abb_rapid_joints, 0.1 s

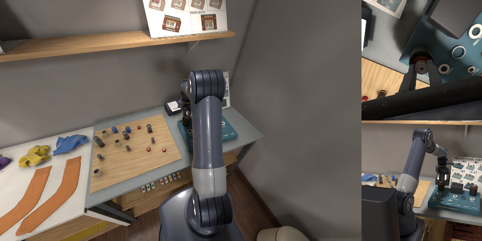R joints 16 44 71 0 65 30, 565 -141 985, 0 0 -100, -72 -70 0, 25. Torso joints 540. Base. Camera 16 123 1567, 65 -26 -72, -37 -93 0
MoveAbsJ [15.6,44.1,70.7,-0.1,65.2,30.1], vmax, fine, tool0;
g_MoveTo 25.0;
Set_torso [539.6];
Set_base [0.0,0.0,0.0];

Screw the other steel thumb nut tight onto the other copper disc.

MoveAbsJ [15.5,43.9,70.9,-0.2,65.0,57.7], vmax, fine, tool0;
g_MoveTo 15.2;
